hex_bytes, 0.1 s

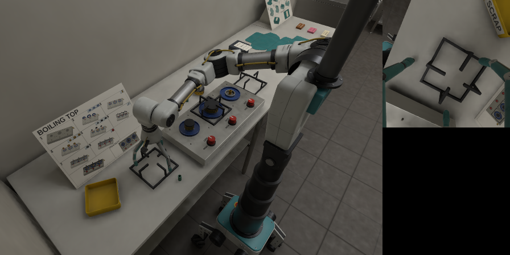R -145 852 600, 1 100 0, -75 0 66, 157, tips 0 -85 199, 74 43 200, -73 42 200. Base. Camera 946, 1 73 68, 100 -1 0

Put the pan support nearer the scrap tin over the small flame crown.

80080080080080080019A800800800800800800800800800800800800
